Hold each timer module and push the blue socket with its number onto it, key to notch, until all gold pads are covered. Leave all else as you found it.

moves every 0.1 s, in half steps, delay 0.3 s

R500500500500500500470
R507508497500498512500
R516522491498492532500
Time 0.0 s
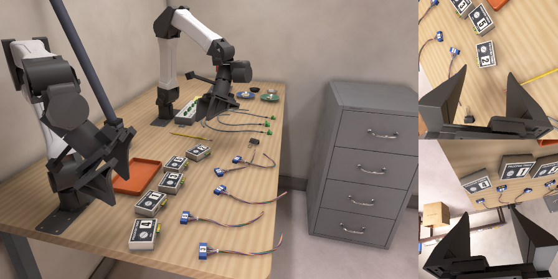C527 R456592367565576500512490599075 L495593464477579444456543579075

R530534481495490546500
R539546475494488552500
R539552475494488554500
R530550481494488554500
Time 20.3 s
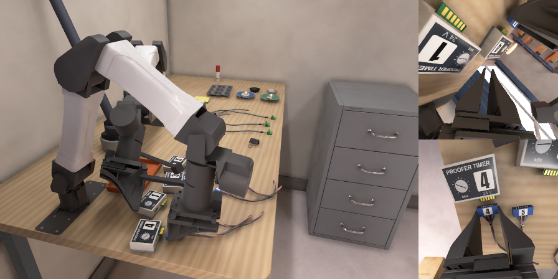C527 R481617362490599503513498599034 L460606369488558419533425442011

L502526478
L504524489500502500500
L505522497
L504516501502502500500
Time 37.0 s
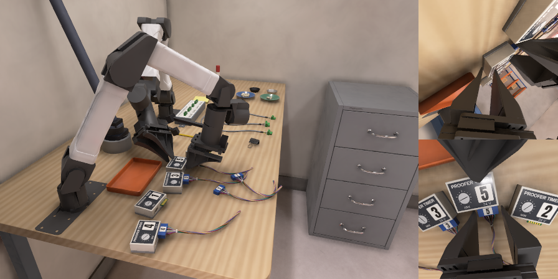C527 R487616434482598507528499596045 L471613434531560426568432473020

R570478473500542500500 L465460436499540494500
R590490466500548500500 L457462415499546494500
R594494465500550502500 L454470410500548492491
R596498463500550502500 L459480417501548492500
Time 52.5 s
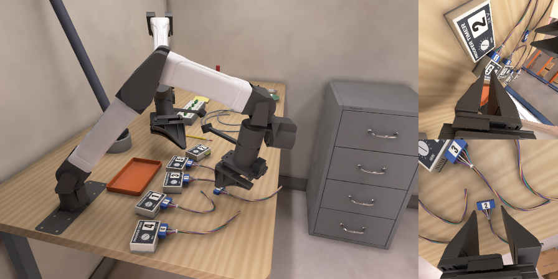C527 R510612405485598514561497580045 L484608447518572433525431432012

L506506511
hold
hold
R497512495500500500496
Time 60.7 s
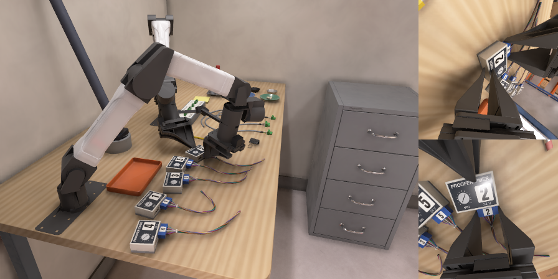C527 R501616448482597516567500574034 L489614454528573438525432431012

R521510488494498489500 L487528526515502507500
hold
R516508493
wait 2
R514508492496498491511 L495510513507500503508
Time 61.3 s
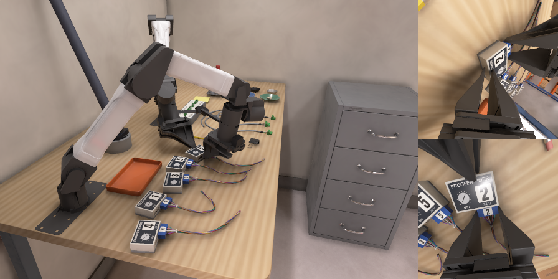C527 R502616447484597516567499574034 L488614454528573437524432431012

R513506494 L498490502502500500500
R507484497501498494500 L495470503500500500500
R498456498507500495500 L492450511
R499436486512500488500 L483428534
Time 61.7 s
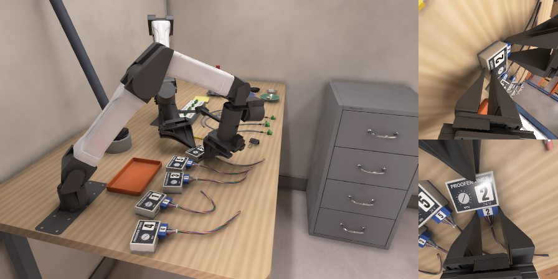C527 R503616447485598515567499574043 L488614454528573437524431431012

R502426470516500481530 L478412553502498500540
R504422456517500477500 L478412561502498500540
R505424452517498475500 L481428556500498500533
R506434456517498475500 L489456537
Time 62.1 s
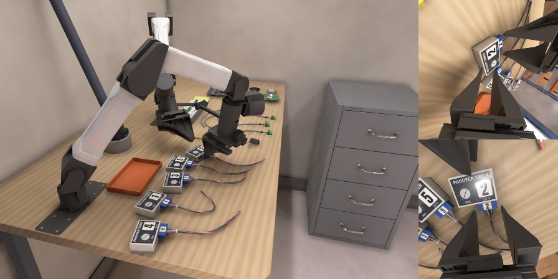C527 R503610446489598518567494574045 L487605455528572437524431432020

R505446464517498477500
R502466478511500484500 L499494506
hold
R500494500 L502498502
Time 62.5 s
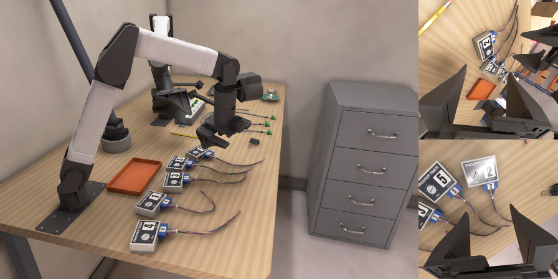C527 R504596437505595529564474572075 L483591465528572437524431432075

hold
hold
hold
hold
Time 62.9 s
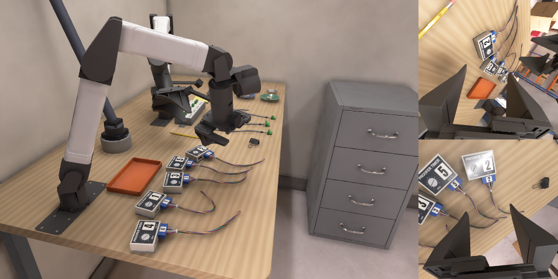C527 R504593435510594532563469571075 L483591465528572437524431432075

hold
hold
hold
hold
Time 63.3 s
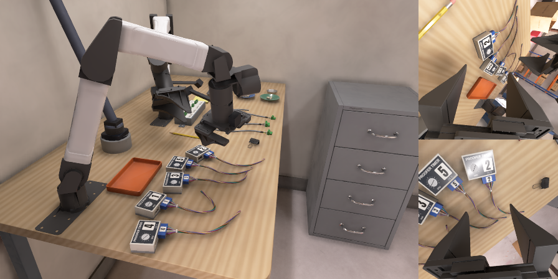C527 R504593435510594532563469571075 L483591465528572437524431432075

hold
hold
hold
hold
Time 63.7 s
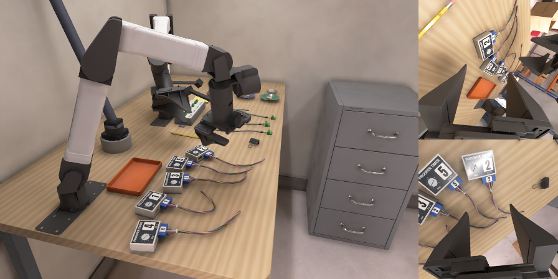C527 R504593435510594532563469571075 L483591465528572437524431432075

done
